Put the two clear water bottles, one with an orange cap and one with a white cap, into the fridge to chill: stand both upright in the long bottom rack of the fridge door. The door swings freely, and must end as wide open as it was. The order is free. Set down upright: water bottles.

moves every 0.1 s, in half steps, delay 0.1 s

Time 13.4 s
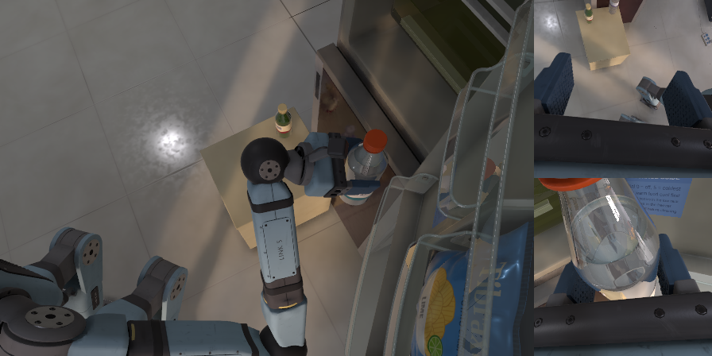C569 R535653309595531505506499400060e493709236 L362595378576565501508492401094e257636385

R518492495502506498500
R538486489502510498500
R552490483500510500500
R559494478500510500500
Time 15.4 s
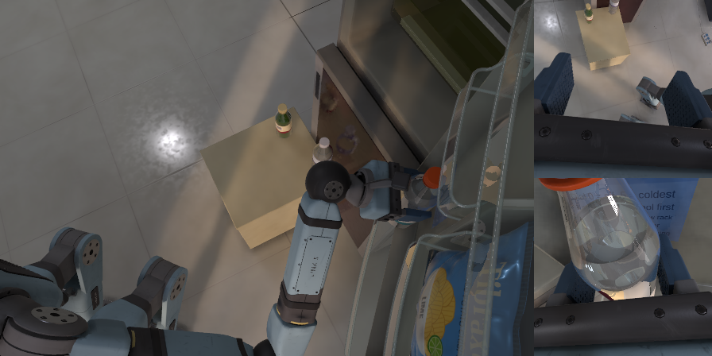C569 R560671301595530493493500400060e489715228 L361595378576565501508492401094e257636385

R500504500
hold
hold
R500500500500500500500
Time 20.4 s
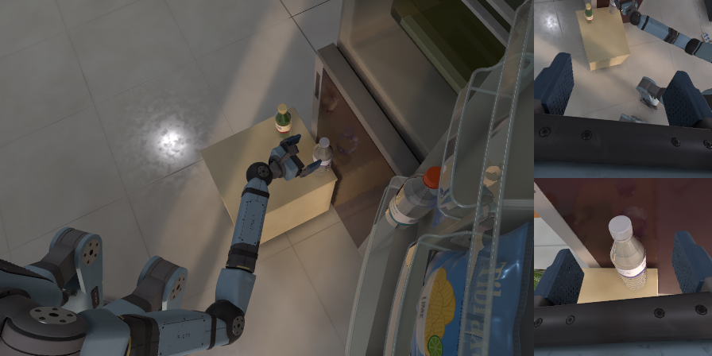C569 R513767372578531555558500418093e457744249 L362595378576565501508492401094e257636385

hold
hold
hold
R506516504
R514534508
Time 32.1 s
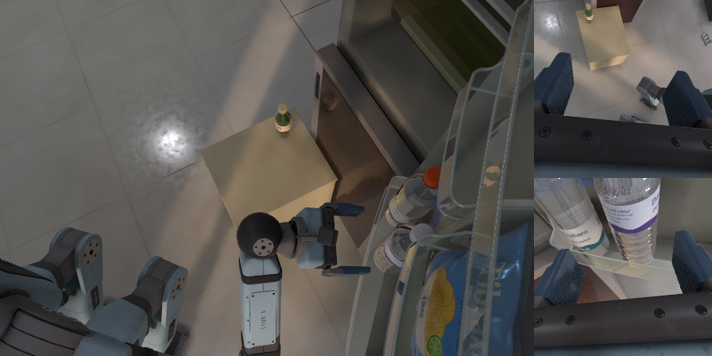C569 R528670284595530503503500400094e477724208 L361595378576565501508492401094e257636385

R468500515500494500500
R484500508
hold
R500500500
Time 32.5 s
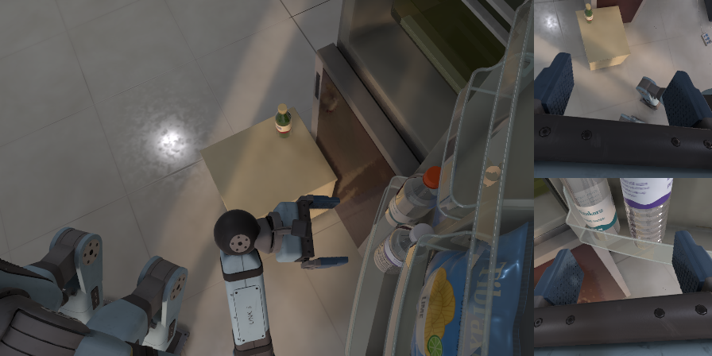C569 R521670286595530507507500400094e477724209 L361595378576565501508492401094e257636385

hold
hold
hold
hold
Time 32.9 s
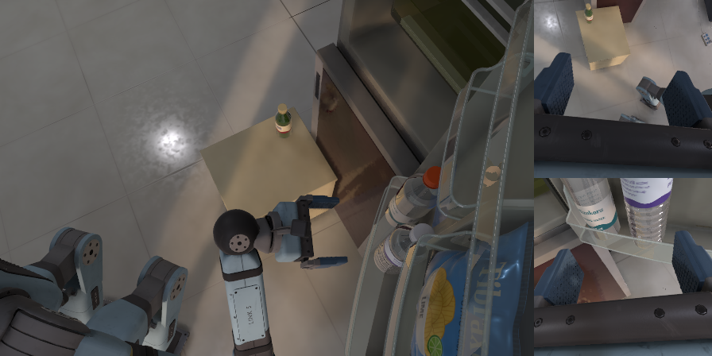C569 R521670286595530507507500400094e477724209 L361595378576565501508492401094e257636385

hold
hold
hold
hold
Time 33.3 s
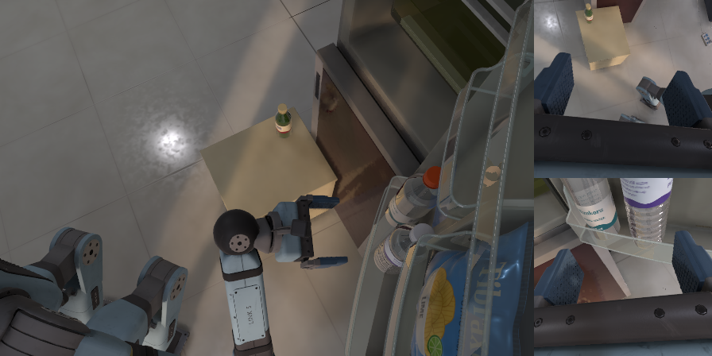C569 R521670286595530507507500400094e477724209 L361595378576565501508492401094e257636385

done
